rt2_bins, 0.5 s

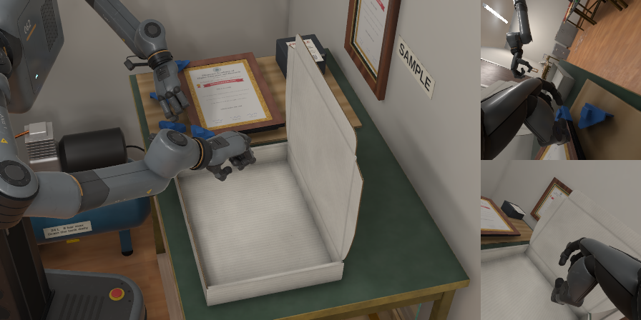R 546 -108 1032, 30 25 -92, 70 61 38, 14, tips 18 25 107, 26 67 109, 6 44 74, -13 41 67. L 369 203 913, 48 -13 -87, -14 96 -23, 15, tips 17 -25 107, 26 -68 109, 6 -44 75, -13 -40 67. Camera 652 -1254 2077, -7 74 -67, 100 9 0

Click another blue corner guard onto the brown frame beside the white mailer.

0 128 128 128 128 128 128 215 128 128 128 128 128 128 128 128 128 128 128 128 117 135 126 134 146 206 215 128 128 128 128 128 128 128 128 128 128 128 128
